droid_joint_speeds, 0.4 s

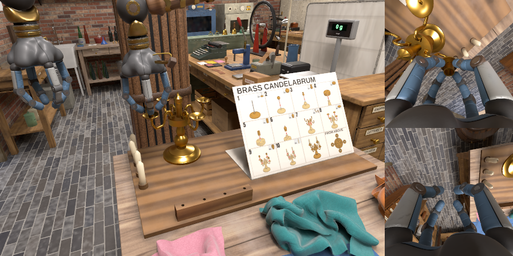R joints 81 99 -113 127 83 -66 10, 487 -435 284, 0 0 -100, 81 58 0, 40, tips 0 -30 179, 30 0 179, 0 30 179, -30 0 179. L joints 6 81 -103 98 80 -81 -91, 538 -153 238, -1 4 -100, 100 -8 -1, 32, tips 0 26 179, 27 0 178, -1 -26 179, -26 0 179. Torso joints 561. Base. Camera 1278 -249 515, -86 27 -44, 32 95 -4

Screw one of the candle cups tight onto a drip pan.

[0.00, 0.00, 0.00, 0.00, 0.01, 0.00, 0.00, 0.79, 0.000, 0.000, 0.000, 0.000, 0.000, 0.000, 0.000, 0.000, 0.000, 0.000, 0.000, 0.000, 0.02, -0.10, 0.10, 0.00, -0.09, -0.12, 1.81, 0.83, 0.000, 0.000, 0.000, 0.000, 0.000, 0.000, 0.000, 0.000, 0.000, 0.000, 0.000, 0.000, -0.003, 0.000, 0.000, 0.000]
